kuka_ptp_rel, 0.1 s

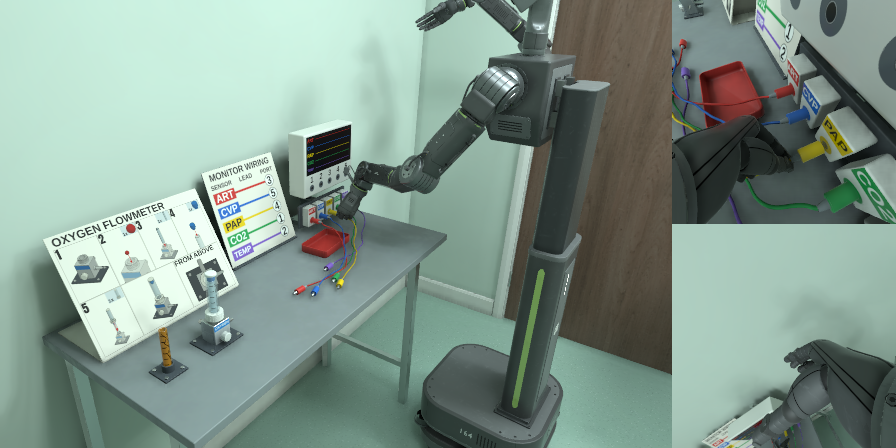R joints 120 67 -78 101 103 -66 107, 522 -225 711, 29 90 -34, 82 -41 -40, 81, tips 13 -10 103, 18 89 104, 3 90 105, -11 90 102, -24 88 86. L joints 30 14 -41 63 4 -70 141, 589 176 41, 48 -35 -80, 4 -91 42, 0, tips 10 -38 105, 14 -44 106, 5 -37 54, -8 -35 48, -18 -35 43. Torso joints 885. Base. Camera -407 1519 736, 55 -73 -40, -79 -61 1

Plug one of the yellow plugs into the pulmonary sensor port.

R: PTP_REL {A1 -0.03, A2 -0.04, A3 -0.02, A4 -0.07, A5 0.00, A6 0.02, A7 -0.04}
L: PTP_REL {A1 0.60, A2 -0.43, A3 0.03, A4 -1.21, A5 0.06, A6 0.46, A7 -0.23}
L: SET_middle({middle_x 0.0, middle_y -1.2, middle_z -1.2})
L: SET_ring({ring_x 0.1, ring_y -1.0, ring_z -1.0})
